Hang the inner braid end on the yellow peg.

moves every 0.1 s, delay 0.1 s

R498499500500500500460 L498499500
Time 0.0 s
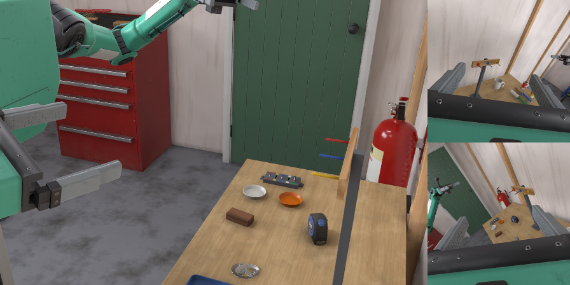C526 R467556369571507570566529430110e367621330 L515543528542508409411485458110e425591616

R500505503499499501460
R503513508498497501460
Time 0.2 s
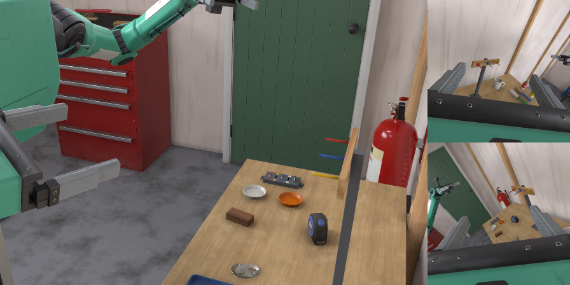C526 R467556369571508570566529431082e367621330 L515543528542508409411485458110e425591616

R506523515496495502460 L499499500
R509531520494494504474
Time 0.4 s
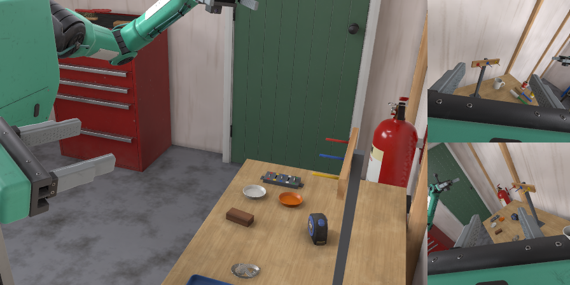C526 R468561372568511573568528432043e367622331 L515543528542508409411485457110e425591616

R512536524493493504500
R515540528493491504500
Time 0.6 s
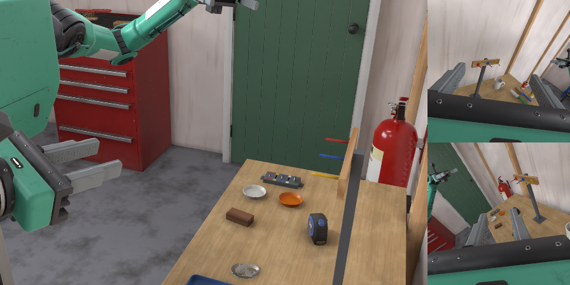C526 R471569377564517575571527434038e369623332 L515543528542508409411485457110e425591616

R516541530492491504500
R517541530492491504500e521507509
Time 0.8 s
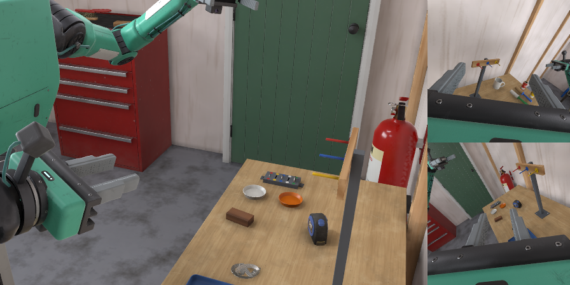C526 R475578384558523579574525438038e372625334 L515543528542508409411485457110e425591616

R518540531492491504500e524507511
R519539532491492503500e525506511
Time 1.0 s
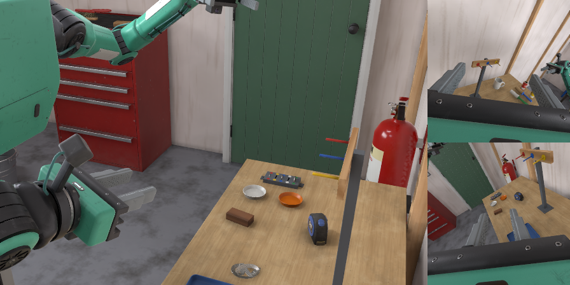C526 R479587391551529581578524442038e377626336 L515543528542508410411485457110e425591616

R520538531491493502500e525504511
R520537531491493502500e526505513
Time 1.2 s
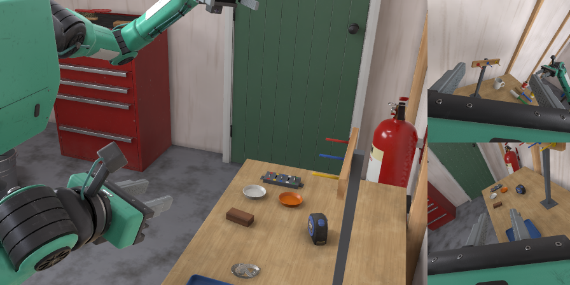C526 R484595398546535581581522445038e382628339 L515543528542508409411485457110e425591616

R521536531491493502500
R522536532491494502500
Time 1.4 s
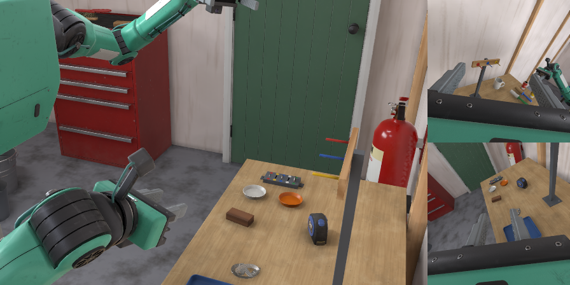C526 R488603405541541581583519448038e388628342 L515543528542508410411485457110e425591616

R522536532490495501500
R522536531490495501500
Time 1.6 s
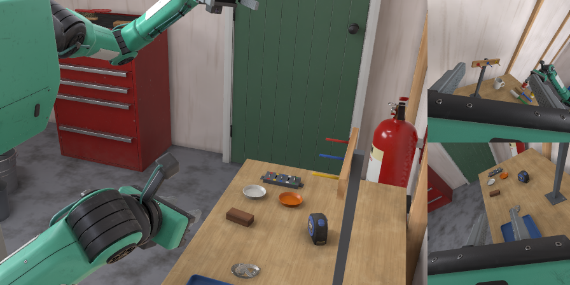C526 R493611412537547580585516450038e394629345 L515543528542508410411485457110e425591616

R522536531490494501500
R523535531490494500500
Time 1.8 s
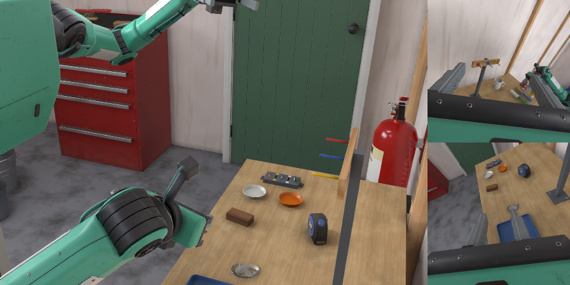C526 R498619419533553578587514453038e400629349 L515543528542508410411485457110e425591616

R522535531490494500500
R521535531490494500500e529500525
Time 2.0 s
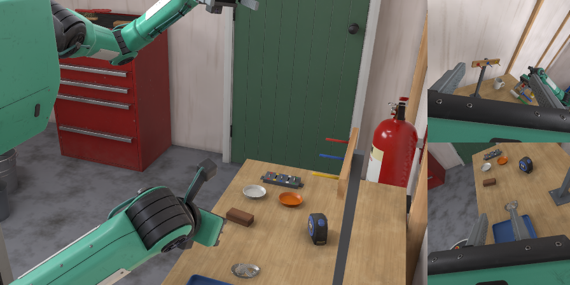C526 R503627426530559575590510457038e406629353 L515543528542508410411485457110e425591616

R521536531489493500500
R520537531489492500500
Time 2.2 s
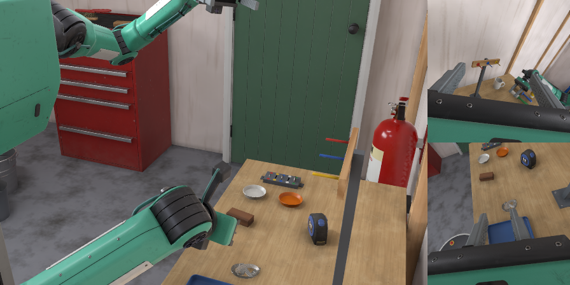C526 R508635433525564572592507461038e412629359 L515543528542508409411485457110e425591616

R519537530489490499500
R518538530490489499500
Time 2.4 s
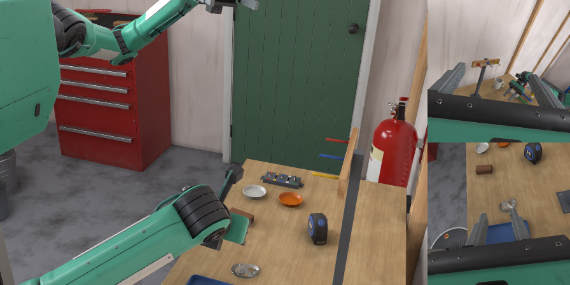C526 R512643439520570569595504468038e419627364 L515543528542508410411485457110e425591616

R515539528490488499500
R512538526490486499500
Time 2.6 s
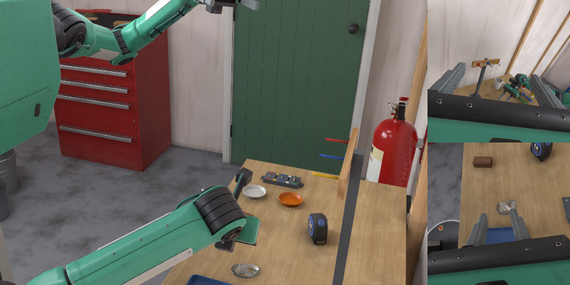C526 R516652446515575565597502476038e425626370 L515543528542508410411485457110e425591616

R509535522490486499500
R506532518491487499500e521492530
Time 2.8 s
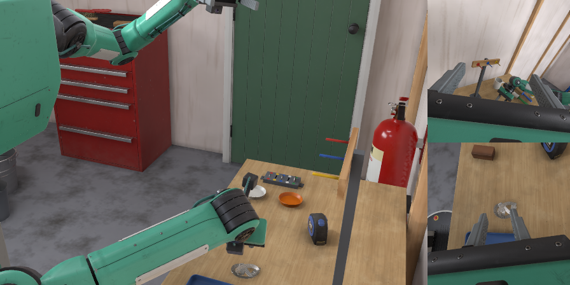C526 R518660451508579561599500487038e430623376 L515543528542508410411485457110e425591616

R502527514493488500500e516494526
R499523511495490500500
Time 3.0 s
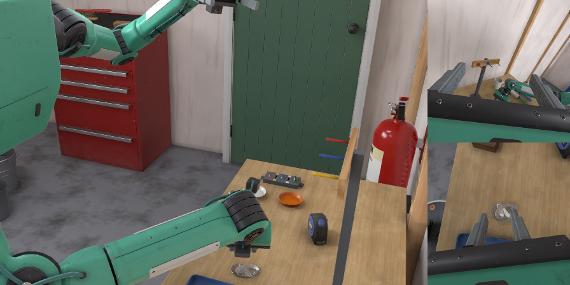C526 R519666454502582557600499496038e434622382 L515543528542508409411485457110e425591616

R499517506496493500500
R499512504497495500500
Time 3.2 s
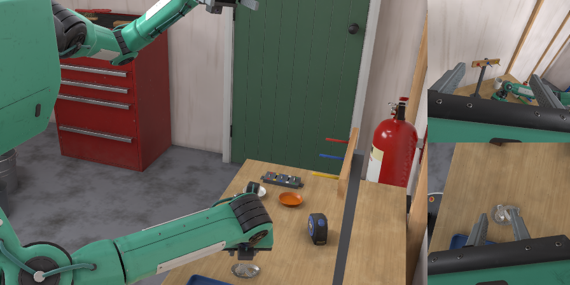C526 R519671456499584554600500502038e435621385 L515543528542508410411485457110e425591616

R499506502
R498502501499499500500
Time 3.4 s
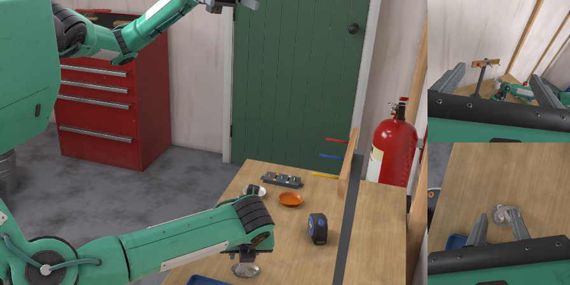C526 R519672457498585553600500504038e436621386 L515543528542508409411485457110e425591616

hold
R499499500500500500500
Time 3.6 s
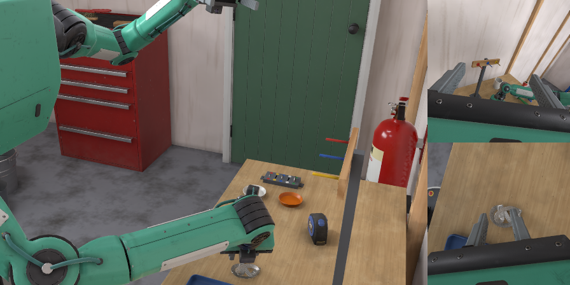C526 R519673457498585553600500505038e436621387 L515543528542508409411485457110e425591616

hold
R499498499500500500483
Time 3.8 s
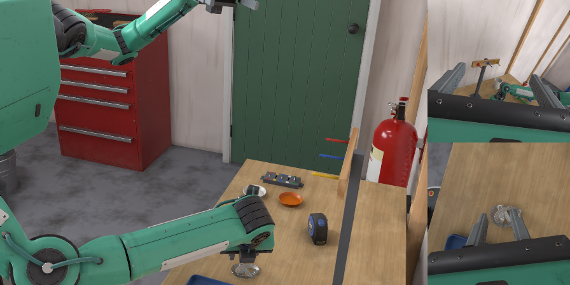C526 R519673457497585553600500505038e437621387 L515543528542508409411485458110e425591616

R499499500
R499501502
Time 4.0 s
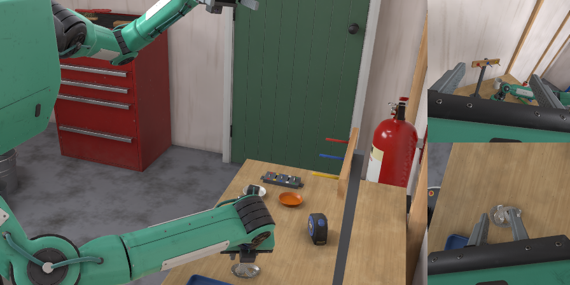C526 R519673457497585553600500505021e437620387 L515543528542508409411485458110e425591616

R499503504
R499503504
